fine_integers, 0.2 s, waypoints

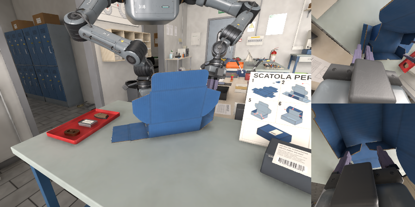R 388 -120 92, 2 1 -100, 100 0 2, 81. L 392 206 162, 20 -25 -95, 0 -97 26, 14. Base. Camera 1039 -203 377, -92 18 -35, 20 98 -4
38787,-12037,9209,22107,22192,380,8065,39201,20615,16226,28698,439,2951,1395,0,0,0

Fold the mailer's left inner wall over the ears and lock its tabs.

38032,-12281,8113,22209,22261,61,8163,38649,24685,15016,27474,519,2409,2100,18,4,-1
